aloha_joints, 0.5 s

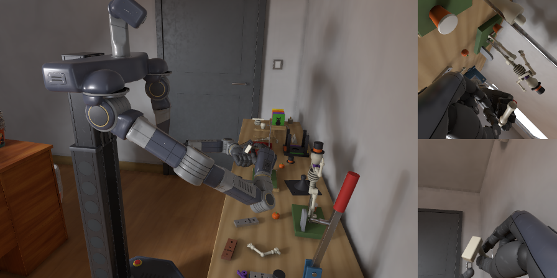R joints 4 62 -114 28 -132 -92 -102, 516 88 225, -35 94 1, 41 14 90, 0, tips 16 36 125, 16 56 126, 7 43 68, -10 41 60, -22 40 55. L joints 16 9 8 77 95 -84 77, 508 149 184, 30 -68 67, -45 52 73, 17, tips 15 -24 124, 15 -69 126, 6 -43 74, -10 -40 66, -21 -38 59. Torso joints 607. Base. Camera 520 -967 648, -16 92 -35, 98 18 1
[0.287, 0.154, 0.143, 1.351, 1.655, -1.465, 1.338, 0.17, 0.015, -0.024, 0.124, 0.015, -0.069, 0.126, 0.006, -0.043, 0.074, -0.010, -0.040, 0.066, -0.021, -0.038, 0.059, 0.071, 1.081, -1.988, 0.488, -2.306, -1.601, -1.780, 0.00, 0.016, 0.036, 0.125, 0.016, 0.056, 0.126, 0.007, 0.043, 0.068, -0.010, 0.041, 0.060, -0.022, 0.040, 0.055, 0.607, 0.000, 0.000, 0.000]

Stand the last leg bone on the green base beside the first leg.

[0.242, 0.165, 0.114, 1.410, 1.651, -1.405, 1.410, 0.18, 0.015, -0.024, 0.124, 0.015, -0.069, 0.126, 0.006, -0.043, 0.074, -0.010, -0.040, 0.066, -0.021, -0.039, 0.059, 0.071, 1.082, -1.988, 0.489, -2.307, -1.600, -1.780, 0.00, 0.016, 0.042, 0.123, 0.017, 0.052, 0.125, 0.007, 0.043, 0.068, -0.010, 0.041, 0.060, -0.021, 0.040, 0.055, 0.607, 0.000, 0.000, 0.000]
